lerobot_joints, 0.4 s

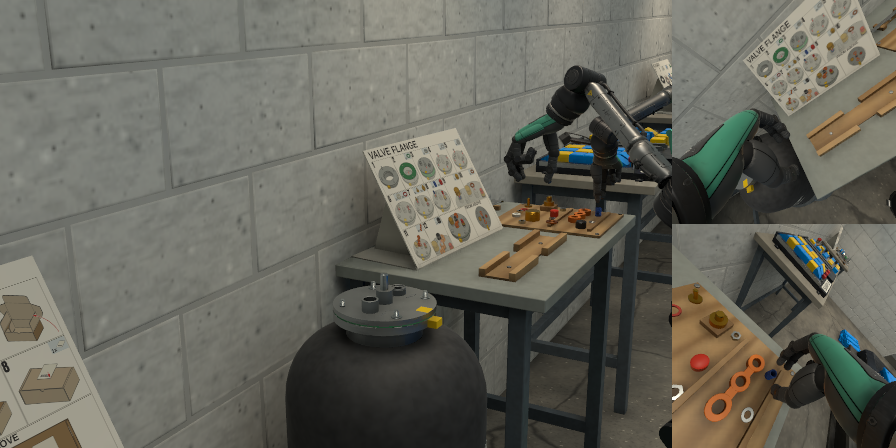R joints 113 34 -118 105 -107 96 -43, 498 -184 62, -1 0 -100, 39 -92 0, 30, tips 15 24 125, 24 69 126, 7 70 126, -10 40 66, -21 39 60. L joints 135 114 -96 137 81 -90 31, 339 399 231, 0 -1 -100, -99 -17 1, 44, tips 15 -17 125, 24 -76 125, 6 -77 125, -10 -40 66, -22 -39 60. Torso joints 252. Base. Camera -543 1805 567, 70 -67 -26, -69 -72 -3
{"right_j1.pos": 113.0, "right_j2.pos": 34.1, "right_j3.pos": -117.9, "right_j4.pos": 105.4, "right_j5.pos": -107.2, "right_j6.pos": 95.7, "right_j7.pos": -43.2, "right_grip.pos": 31, "right_thumb_x.pos": 14.9, "right_thumb_y.pos": 24.4, "right_thumb_z.pos": 124.7, "right_index_x.pos": 24.0, "right_index_y.pos": 69.2, "right_index_z.pos": 125.7, "right_middle_x.pos": 6.7, "right_middle_y.pos": 69.7, "right_middle_z.pos": 125.7, "right_ring_x.pos": -9.9, "right_ring_y.pos": 40.4, "right_ring_z.pos": 65.8, "right_little_x.pos": -21.0, "right_little_y.pos": 39.2, "right_little_z.pos": 59.9, "left_j1.pos": 135.1, "left_j2.pos": 113.9, "left_j3.pos": -96.1, "left_j4.pos": 137.1, "left_j5.pos": 81.3, "left_j6.pos": -90.0, "left_j7.pos": 31.4, "left_grip.pos": 46, "left_thumb_x.pos": 15.1, "left_thumb_y.pos": -17.2, "left_thumb_z.pos": 124.5, "left_index_x.pos": 23.8, "left_index_y.pos": -76.1, "left_index_z.pos": 125.4, "left_middle_x.pos": 6.4, "left_middle_y.pos": -76.7, "left_middle_z.pos": 125.4, "left_ring_x.pos": -9.6, "left_ring_y.pos": -40.4, "left_ring_z.pos": 66.4, "left_little_x.pos": -21.7, "left_little_y.pos": -39.5, "left_little_z.pos": 59.6, "t1.pos": 252.0, "forward.pos": 0.0, "left.pos": 0.0, "turn_left.pos": 0.0}

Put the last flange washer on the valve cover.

{"right_j1.pos": 112.9, "right_j2.pos": 34.1, "right_j3.pos": -117.9, "right_j4.pos": 105.4, "right_j5.pos": -107.2, "right_j6.pos": 95.7, "right_j7.pos": -43.2, "right_grip.pos": 69, "right_thumb_x.pos": 14.8, "right_thumb_y.pos": -10.4, "right_thumb_z.pos": 123.3, "right_index_x.pos": 17.1, "right_index_y.pos": 104.6, "right_index_z.pos": 123.9, "right_middle_x.pos": 5.8, "right_middle_y.pos": 44.5, "right_middle_z.pos": 82.7, "right_ring_x.pos": -10.3, "right_ring_y.pos": 40.4, "right_ring_z.pos": 65.3, "right_little_x.pos": -21.5, "right_little_y.pos": 39.3, "right_little_z.pos": 59.1, "left_j1.pos": 135.1, "left_j2.pos": 113.9, "left_j3.pos": -96.2, "left_j4.pos": 137.0, "left_j5.pos": 81.3, "left_j6.pos": -90.0, "left_j7.pos": 31.4, "left_grip.pos": 46, "left_thumb_x.pos": 15.1, "left_thumb_y.pos": -17.3, "left_thumb_z.pos": 124.5, "left_index_x.pos": 23.8, "left_index_y.pos": -76.1, "left_index_z.pos": 125.4, "left_middle_x.pos": 6.4, "left_middle_y.pos": -76.7, "left_middle_z.pos": 125.4, "left_ring_x.pos": -9.6, "left_ring_y.pos": -40.4, "left_ring_z.pos": 66.5, "left_little_x.pos": -21.3, "left_little_y.pos": -39.5, "left_little_z.pos": 58.9, "t1.pos": 252.0, "forward.pos": 0.0, "left.pos": 0.0, "turn_left.pos": 0.0}
